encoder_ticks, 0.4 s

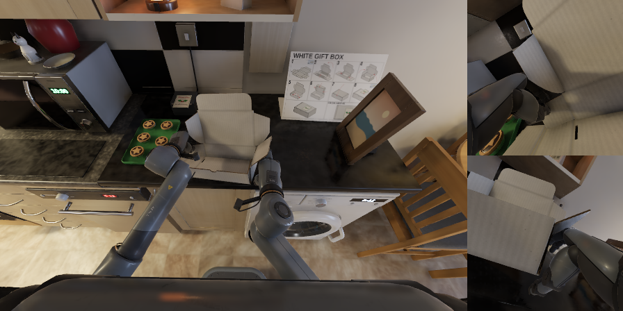R joints -21 17 -42 121 -63 -46 77, 463 -85 79, 61 8 -79, 79 -19 59, 84, tips 17 -3 124, 28 100 124, 6 96 124, -13 40 66. L joints -2 19 -22 115 -9 -53 48, 575 172 59, 37 -20 -91, -92 -18 -33, 0, tips 16 -43 121, 24 -58 126, 6 -57 126, -14 -43 56. Torso joints 757. Base. Head 1 52. Camera 123 0 590, 61 1 -79, 1 -100 0
1809,2238,1571,3429,1332,1524,2926,84,17,-3,124,28,100,124,6,96,124,-13,40,66,2024,2263,1795,3358,1941,1450,2592,0,16,-43,121,24,-58,126,6,-57,126,-14,-43,56,757,0,0,2048,2057,2644

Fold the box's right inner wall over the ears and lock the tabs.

1875,2339,1613,3539,1765,1482,2741,82,17,-3,124,27,94,125,6,97,124,-13,40,67,2022,2259,1786,3349,1931,1459,2593,0,21,-69,108,22,-35,117,6,-39,117,-13,-43,56,756,0,0,2048,2057,2644
